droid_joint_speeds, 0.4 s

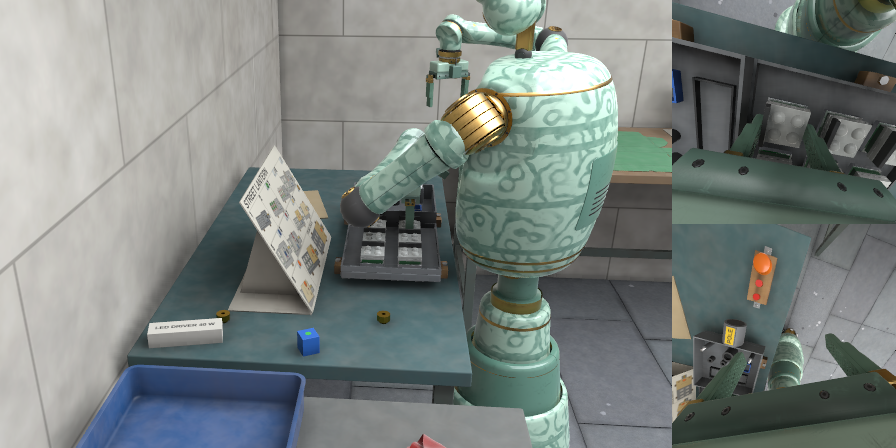R joints 126 71 -112 105 -117 116 -156, 420 -398 309, 1 0 -100, -50 -87 -1, 110. L joints 50 17 -75 117 103 -137 -10, 300 23 81, -1 0 -100, -50 87 0, 55. Torso joints 401. Base. Camera -519 1526 792, 53 -75 -39, -82 -57 0

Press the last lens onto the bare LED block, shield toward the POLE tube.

[-0.01, -0.01, 0.00, -0.02, 0.00, 0.00, 0.00, 0.00, -0.10, 0.00, 0.03, -0.07, -0.14, 0.05, -0.13, 0.59, -0.001, 0.000, 0.000, 0.000]
